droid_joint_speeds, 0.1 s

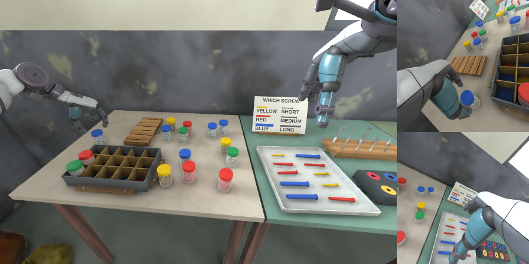R joints 138 47 -73 121 75 -97 70, 669 -116 306, 0 0 -100, 100 0 0, 119, tips 21 -14 152, 30 130 154, 6 130 155. L joints -36 91 75 88 111 -62 -37, 671 651 96, -1 0 -100, -85 53 1, 38, tips 21 -18 153, 22 -98 155, 9 -54 93. Torso joints 287. Camera 260 28 456, 79 27 -55, 32 -95 0

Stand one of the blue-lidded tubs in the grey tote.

[0.00, 0.02, 0.01, 0.02, 0.01, 0.00, 0.00, 0.00, 0.000, 0.000, 0.000, 0.000, 0.000, 0.000, 0.000, 0.000, 0.000, -0.01, -0.02, -0.07, 0.04, 0.00, 0.09, -0.01, 0.74, 0.000, 0.000, 0.000, 0.000, 0.000, 0.000, 0.000, 0.000, 0.000, 0.000]
